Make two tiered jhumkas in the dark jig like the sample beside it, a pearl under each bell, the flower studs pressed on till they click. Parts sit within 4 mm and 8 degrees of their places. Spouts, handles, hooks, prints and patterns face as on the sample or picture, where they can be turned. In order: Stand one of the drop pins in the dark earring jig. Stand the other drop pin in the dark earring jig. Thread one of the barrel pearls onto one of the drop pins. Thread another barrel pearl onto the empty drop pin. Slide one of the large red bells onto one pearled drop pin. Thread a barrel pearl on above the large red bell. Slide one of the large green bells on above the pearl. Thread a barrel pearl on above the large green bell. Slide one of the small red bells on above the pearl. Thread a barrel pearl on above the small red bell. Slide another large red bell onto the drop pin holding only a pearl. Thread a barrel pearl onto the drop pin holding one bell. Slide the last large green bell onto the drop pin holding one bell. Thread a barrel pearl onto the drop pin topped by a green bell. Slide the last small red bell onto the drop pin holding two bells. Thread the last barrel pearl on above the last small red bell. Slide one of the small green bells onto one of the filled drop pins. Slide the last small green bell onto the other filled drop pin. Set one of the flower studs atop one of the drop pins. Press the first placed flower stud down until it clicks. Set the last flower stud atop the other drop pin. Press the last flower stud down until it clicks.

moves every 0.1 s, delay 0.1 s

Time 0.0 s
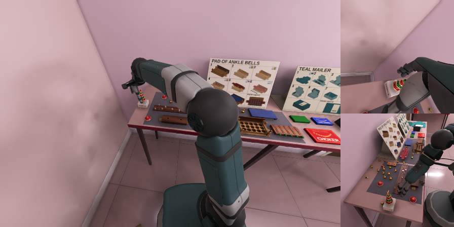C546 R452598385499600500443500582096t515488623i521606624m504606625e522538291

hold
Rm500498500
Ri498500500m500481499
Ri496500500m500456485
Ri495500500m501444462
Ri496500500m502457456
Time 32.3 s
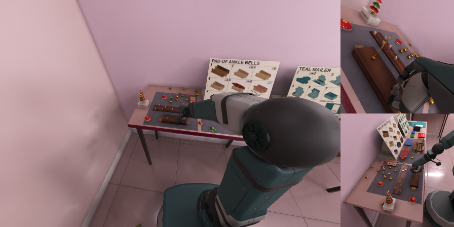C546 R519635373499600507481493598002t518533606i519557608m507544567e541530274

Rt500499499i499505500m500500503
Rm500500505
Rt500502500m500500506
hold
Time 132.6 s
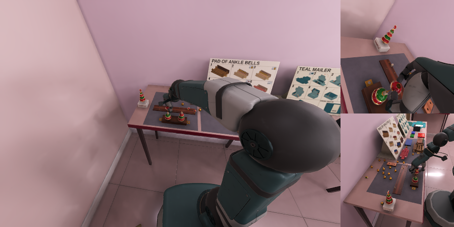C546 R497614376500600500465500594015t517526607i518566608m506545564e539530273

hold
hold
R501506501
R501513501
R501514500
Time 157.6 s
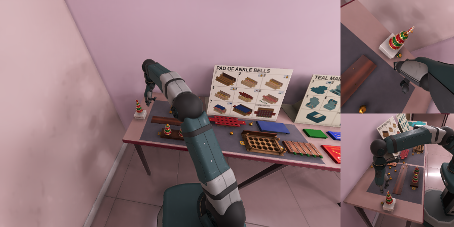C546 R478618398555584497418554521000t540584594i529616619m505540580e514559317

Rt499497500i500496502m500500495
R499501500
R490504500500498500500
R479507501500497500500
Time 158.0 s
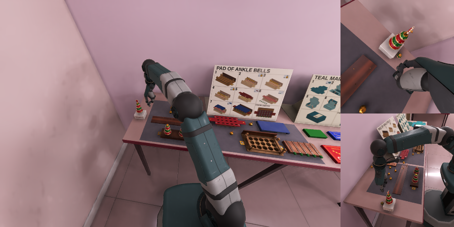C546 R477619398555584498418554521000t533579594i529610621m505540564e513560318

R471510501499496500500
R469511501499495499500
R471511501499495500500
R474510501500496500500
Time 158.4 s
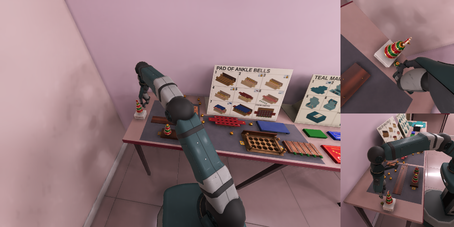C546 R467622398555583500418554516000t533578594i529610621m505540564e508567321

R483510501
R492511500500499500500
R498510500
R500507500
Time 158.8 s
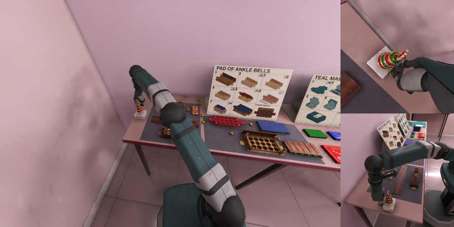C546 R459627398555583502417555512000t533578594i529610621m505540564e503575323

R500504500
hold
hold
hold
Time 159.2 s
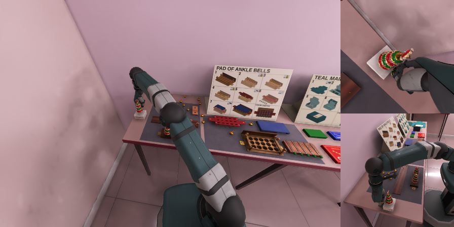C546 R459629398555583502417555513000t533578594i529610621m505540564e503575323

R503500500
R505499500
R507499500500501500500
R508500500
R510500500500501500500
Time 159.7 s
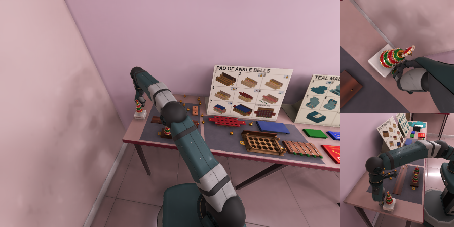C546 R461629398555583501417555513000t533578594i529610621m505540564e505572322

R510499499500502500500
R510499499
R510500499500501500500
R510500499500501500500
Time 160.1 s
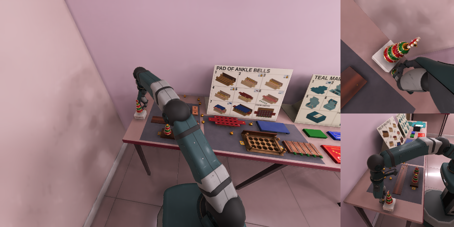C546 R466629398555583500418555515000t533578594i529610621m505540564e507568321

R510500499500502500500
R509500499
R509500499500501500500
R508499499500501500500
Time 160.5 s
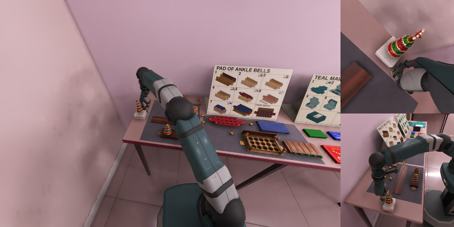C546 R469629398555583499418555516000t533578594i529610621m505540564e509565320

R507499500
R504500500500501500500
hold
hold
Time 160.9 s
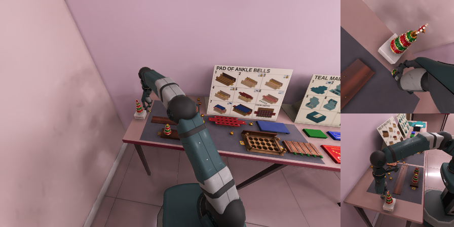C546 R472629398555583499418555518000t533578594i529610621m505540564e510563319

hold
R501489500
R503479500
R504480499
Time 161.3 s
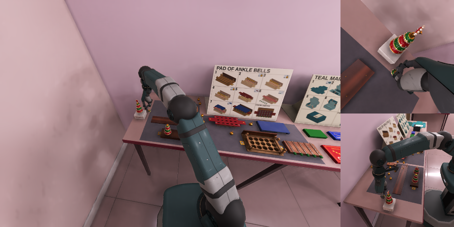C546 R472626397555583498418555518000t533578594i529610621m505540564e511563319

R504486499500501500500
R502493500
hold
hold
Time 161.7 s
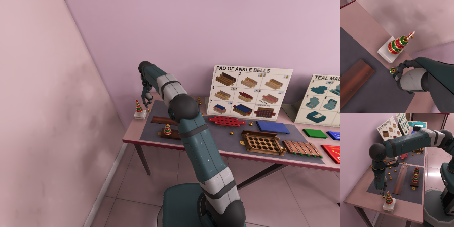C546 R473621397555583498418555518000t533578594i529610621m505540564e511562319

hold
Rt500493508i498499501m500500501
Rt497472523i494498501m500501503
Rt490438532i490497502m501502507
Rt487423523i491496502m501501506
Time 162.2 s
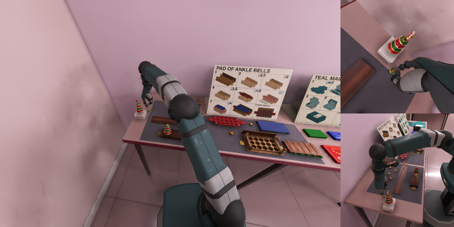C546 R473621397555583498418555518005t531555616i523609622m506541567e511562319

Rt485437508i492497501m501503507
Rt489460496
Rm500502503
hold
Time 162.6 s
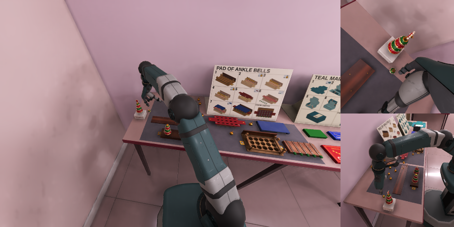C546 R473621397555583498418555518069t516490624i516606624m507543573e511562319

hold
hold
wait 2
R498502500502504502500t500514501i500484501
R495505500504509504500t501517500i500482497
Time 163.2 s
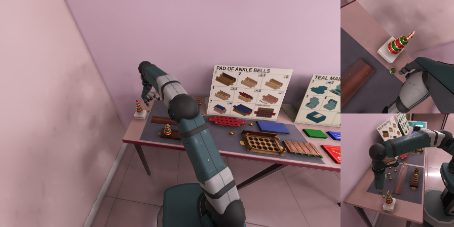C546 R473621397555583498418555518072t515487623i515606623m506544574e511562319

R494506499506513506500t500515498i500484495
R493507499507515507500t500511493i501486483
R493507499507515508500t501512485i501488486
R492507500507515508500t501510486i501490490
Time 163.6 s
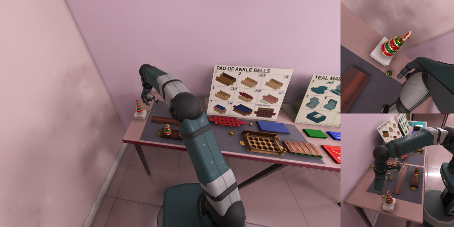C546 R471623397548588496419546536043t515506621i516584618m506544574e513557315

R492507500506515509500t501511489i501491497
R493507499506515509500t500507497i500499499
R493508499506515510500t499502500i500497499m500500499
R493507499506514510500t500503499i500497500m500500501
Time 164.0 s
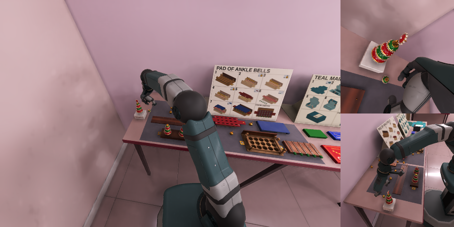C546 R467627397534594494426530560023t517520608i517572608m506544574e516551309

R494508499505514511500t500503498
R495509499505514511500m500500501
R497510499505514511500t501504499
R499510499504513511500t500501500i500498500m500500499
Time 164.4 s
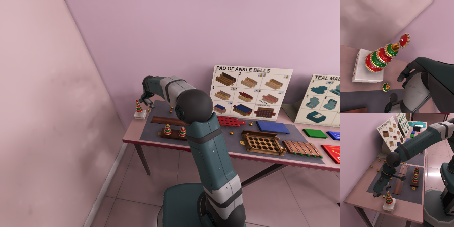C546 R464631397519598496435516574019t516522606i517569608m506544575e517548306

R501510499504512511500t500502500i500501500m499500500
R501510500503511510500t500501500i500498499m500500499
R501507500502507507500i500501500m500500501
R501504500501504504500
